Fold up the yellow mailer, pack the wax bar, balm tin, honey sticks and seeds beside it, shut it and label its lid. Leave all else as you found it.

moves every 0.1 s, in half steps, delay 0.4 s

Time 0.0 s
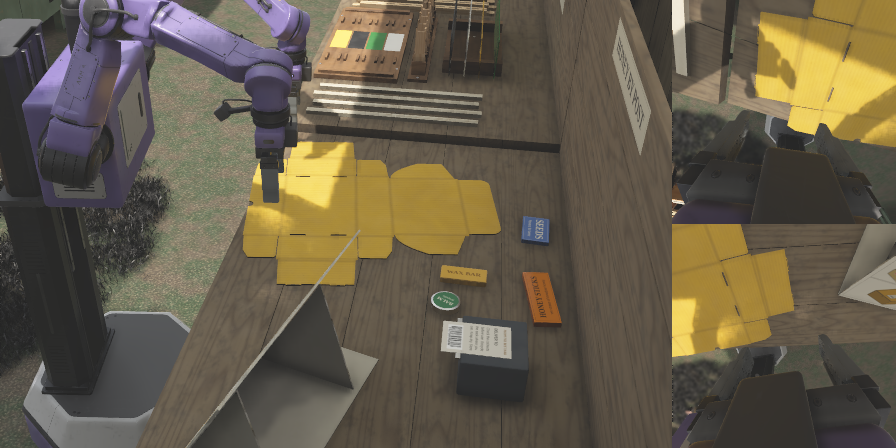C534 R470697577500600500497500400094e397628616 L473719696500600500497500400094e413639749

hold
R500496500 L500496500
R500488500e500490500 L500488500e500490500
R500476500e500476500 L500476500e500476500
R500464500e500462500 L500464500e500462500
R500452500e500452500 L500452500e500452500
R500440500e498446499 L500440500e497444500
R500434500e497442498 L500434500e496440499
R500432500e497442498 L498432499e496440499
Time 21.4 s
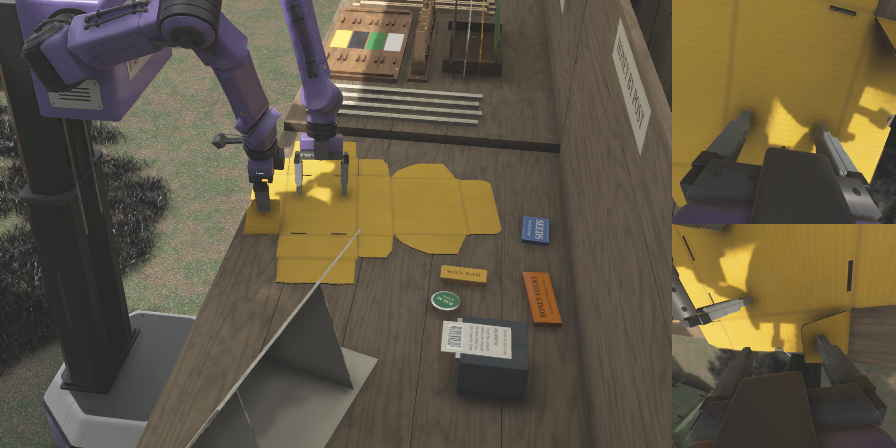C534 R461737635501595533498533406090e443614576 L491746650500596474400500502090e464622697

R558426456492500501500
R587454440489500502500
R604480433486500502500
R612500429483500503500
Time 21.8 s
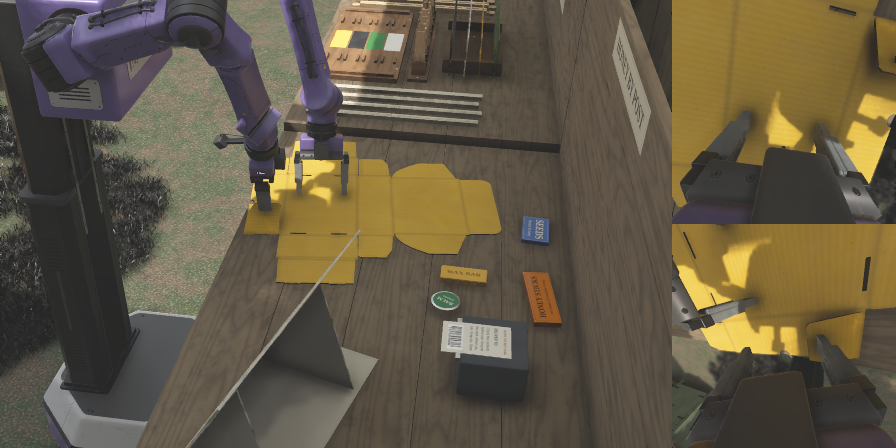C534 R463731635502595532498532405090e442613574 L491746650500596473400500502090e464622697

R616508427482500501500e511542488
R618510425482500501500
R618512425482500501500
R618514425483500500500
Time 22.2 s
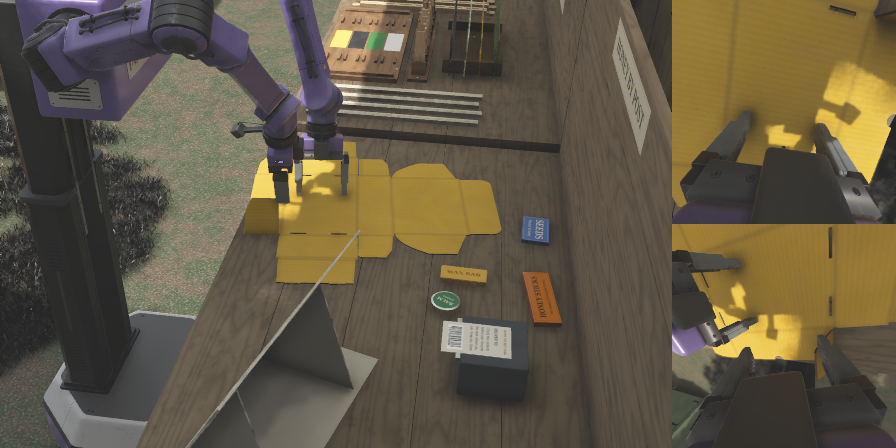C534 R478727625501597524498524403090e440614566 L491746650500596474400500502090e464622697

R615522428483500500500
R612538436487500500500
R608558445490500500500e528594533
R594572460
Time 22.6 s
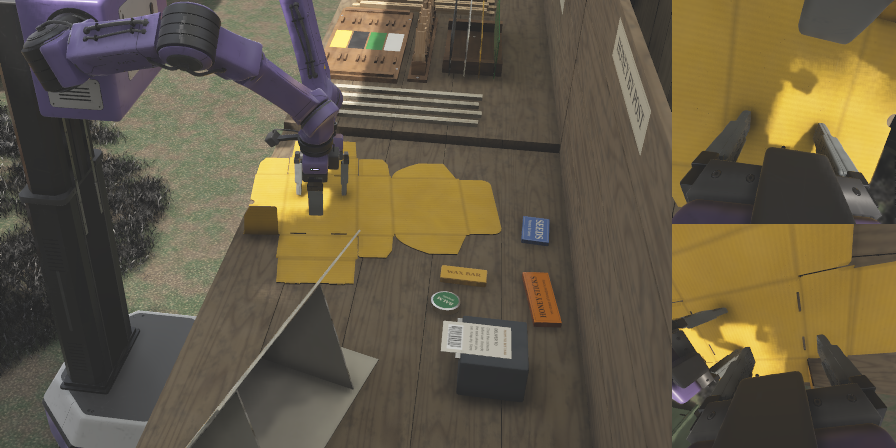C534 R496729613501599515498515401090e442622566 L491746650500596474400500502090e464622697

R580576469496500499500
R561568481
R546554489
R529536494
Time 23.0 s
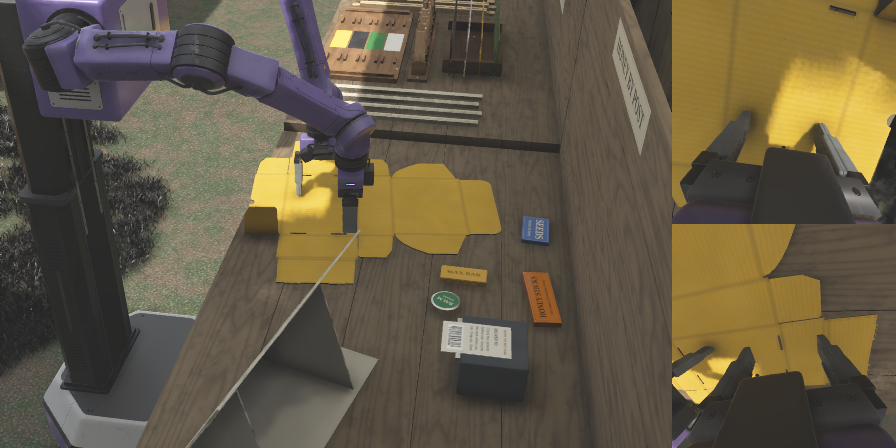C534 R510735605500599510498510401090e447635571 L491746650500596474400500502090e464622697

R518522499
hold
hold
hold
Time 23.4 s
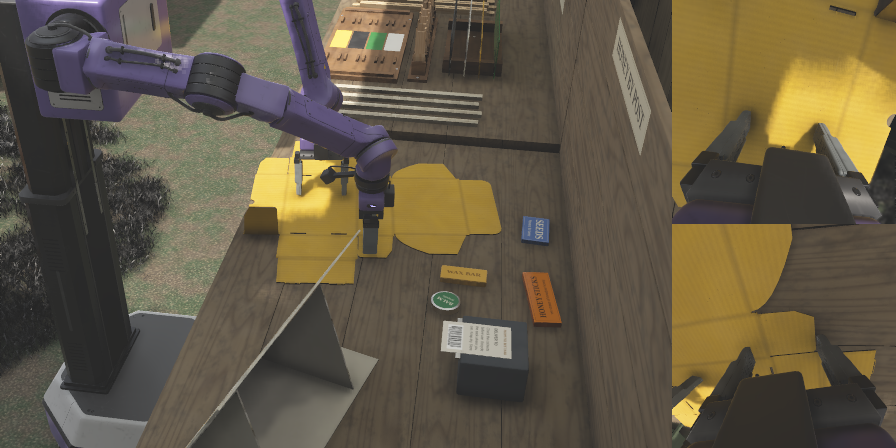C534 R517744602500600509498509400090e448647577 L491746650500596474400500502090e464622697

hold
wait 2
R507506500
R510508500
hold
